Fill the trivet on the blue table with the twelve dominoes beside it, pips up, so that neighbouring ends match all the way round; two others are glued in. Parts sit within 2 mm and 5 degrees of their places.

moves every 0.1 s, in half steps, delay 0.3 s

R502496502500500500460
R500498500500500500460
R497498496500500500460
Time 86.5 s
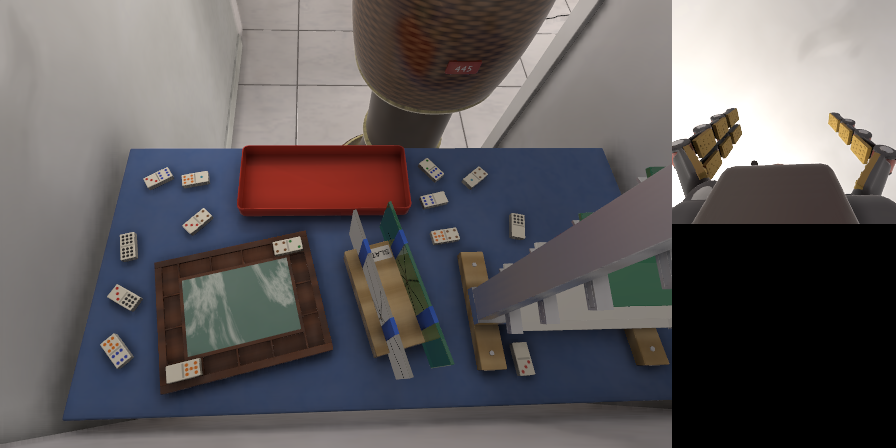C565 R450558385401510493505485401132e517447389

R484498484
R465498470500502496500
R447506475513514492460
R438514498532530486460
R456526533547542480460
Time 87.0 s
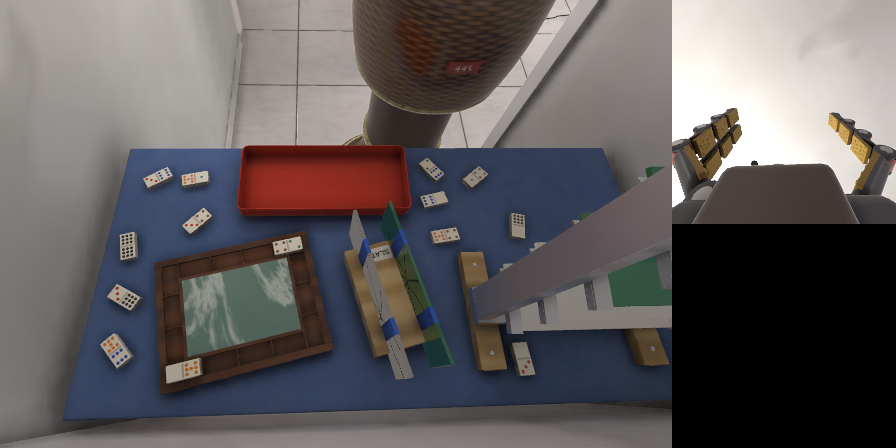C565 R448559383401510493505485401129e517447387

R486530567552550472460
R521536587553552462460
R551538595550550456460
R576542590545548447460
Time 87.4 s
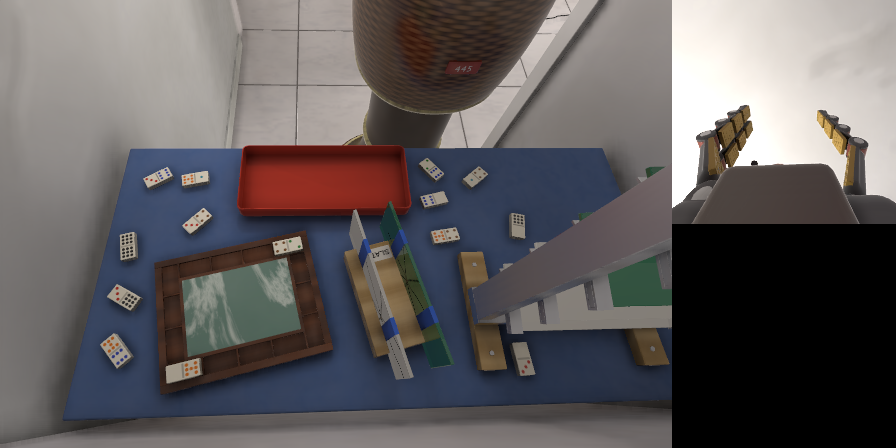C565 R437563384404519518483509402095e515446381

R595546582539546442468
R613548564532542435500
R629552550523540430500
R637552531513538427500
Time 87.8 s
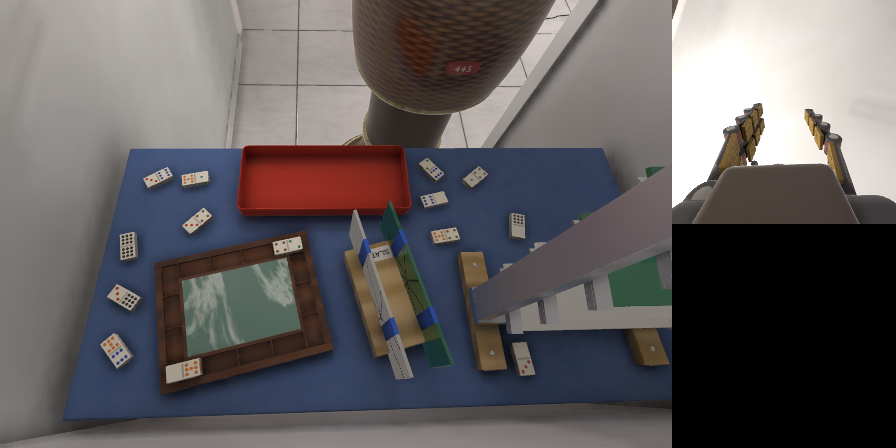C565 R449572403429535561462553425054e513445376

R643554514505534426500
R642552491495528427500
R640550473485524430500
R635548452476522435500
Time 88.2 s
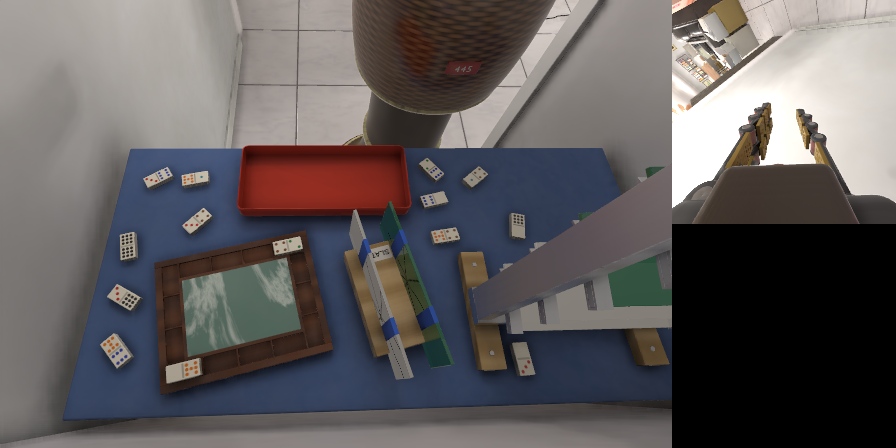C565 R472582410463550578474575440040e512445371

R629546435467518440500
R615546417460514447500
R601546402453510454500
R577546387448506465500
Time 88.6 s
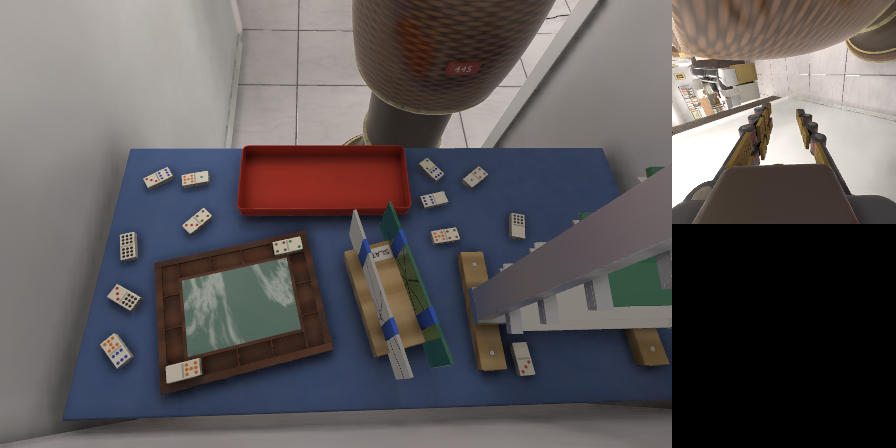C565 R499593402502567575500575433040e513444368

R550546373442502481500
R512546369440496499500
R476546370439492519500
R449538371442490531500
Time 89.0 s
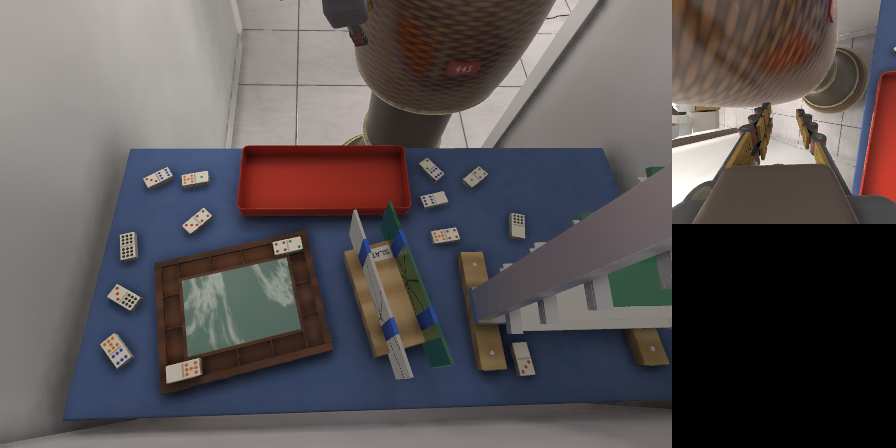C565 R518604378526585546515544411040e515444366

R444528370443490539500
R462530397454490533500
R493540441469490520500
R514544484
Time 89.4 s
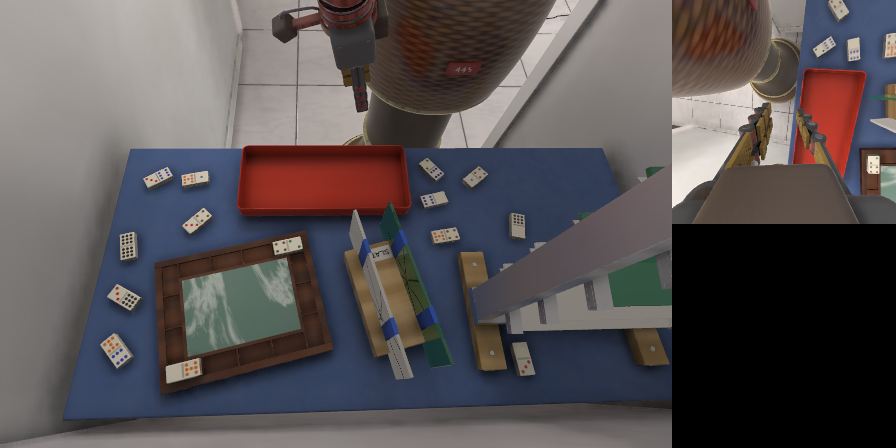C565 R510613351507599511518510402040e520443365

R517536506498498500500
R513522512
R509510511502500498500
R505502507
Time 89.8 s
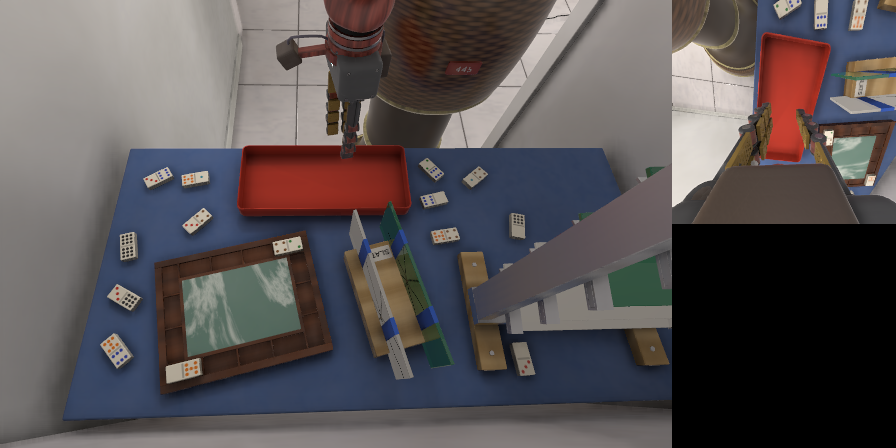C565 R510620343499600499522499402040e520449360

hold
R502498502
hold
hold
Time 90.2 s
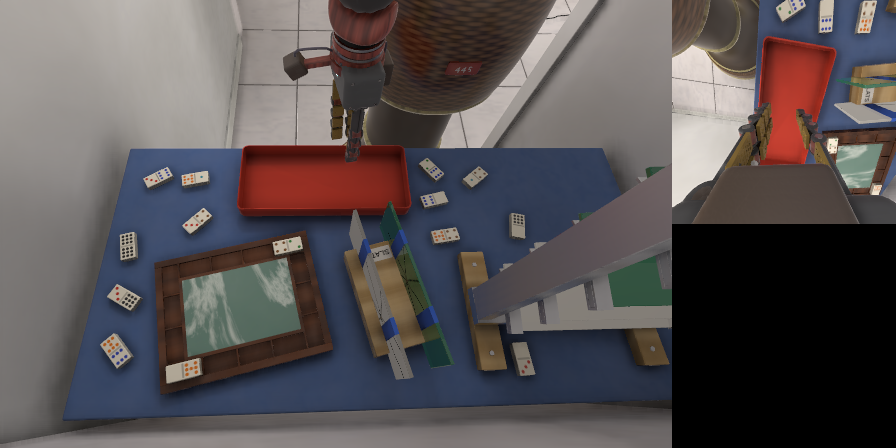C565 R511623344500600500522500402040e520450358

B500497500
B500490500
B500480500
B499470500
B499461500
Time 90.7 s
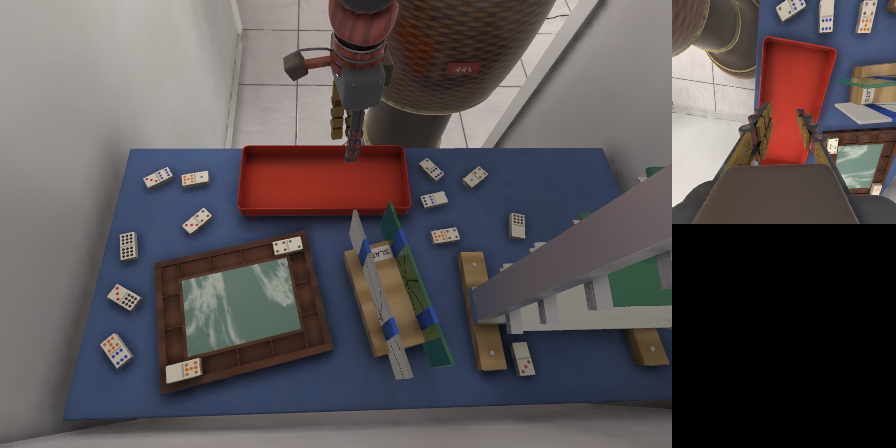C565 R511623344500600500522500402040e518451358

B499452500
B499446500
B498441500
B498439500
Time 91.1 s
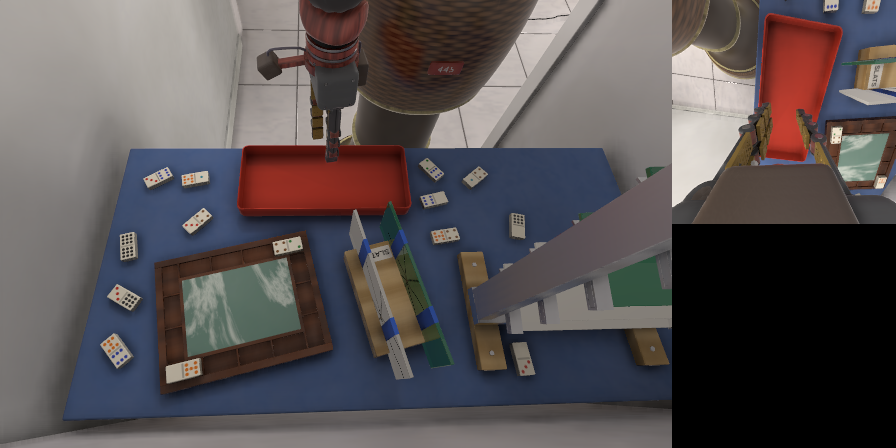C565 R498623344500600500522500402040e503451358

B499438500
B499439500
B499441500
B499446500
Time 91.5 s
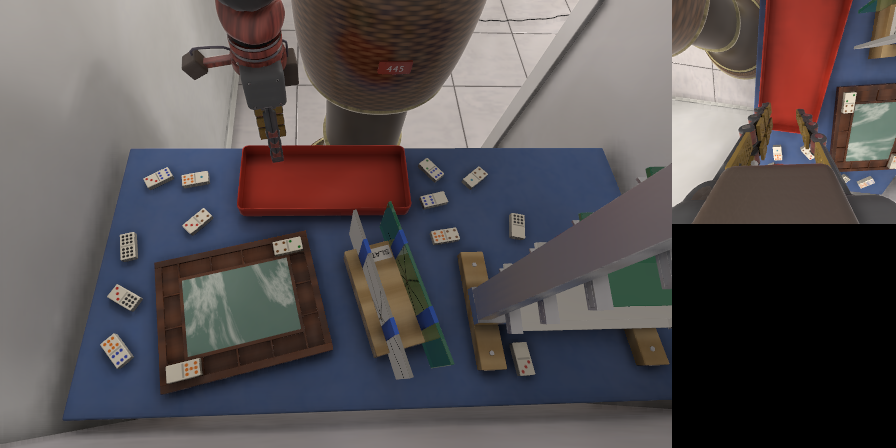C565 R474623344500600500522500402040e479451358

B499453500
B499461500
B499469500
B499479500
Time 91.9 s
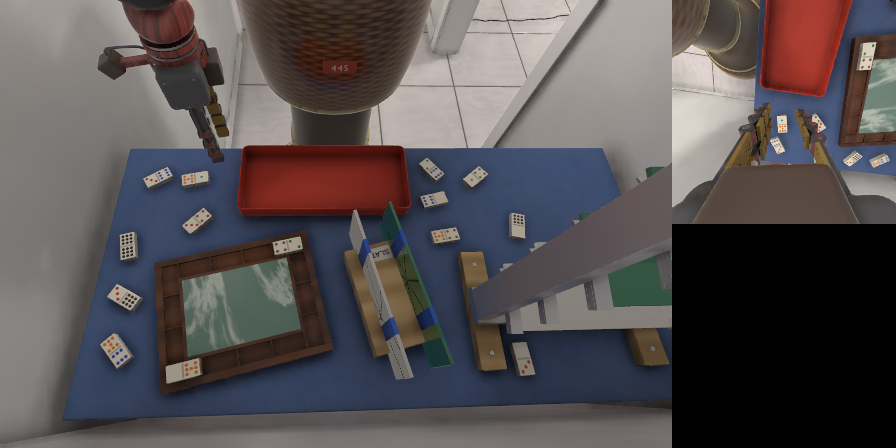C565 R450623343500600500522500402040e457450357

B500490500
hold
hold
hold
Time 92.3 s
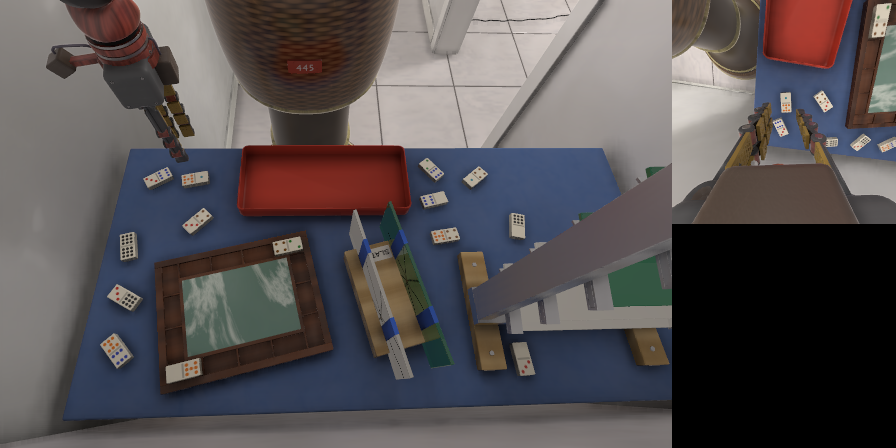C565 R439623343500600500522500402040e448450357

hold
hold
hold
hold
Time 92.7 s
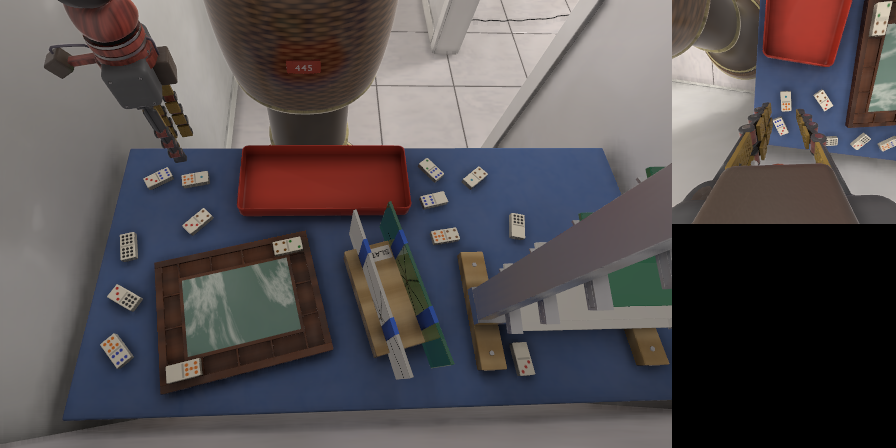C565 R440623343500600500522500402040e448451357

hold
R502500502
R502508502
R500522502
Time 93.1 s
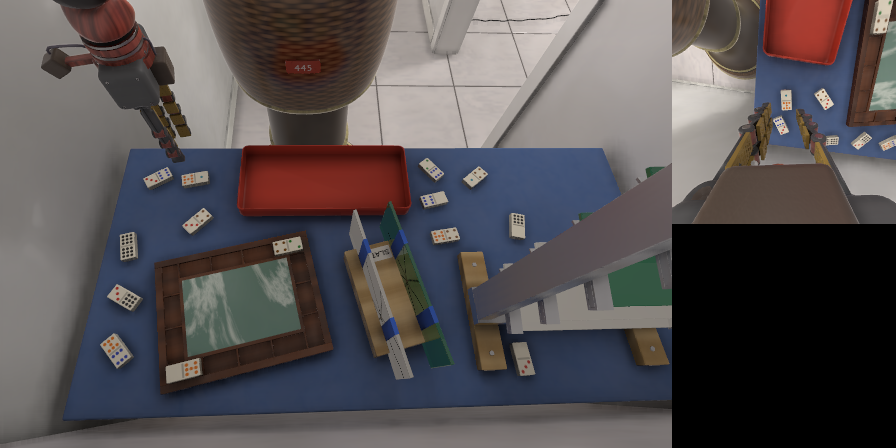C565 R439623343500600500522500402040e448451357

R500534502
R500540502
R502538502
R502528502
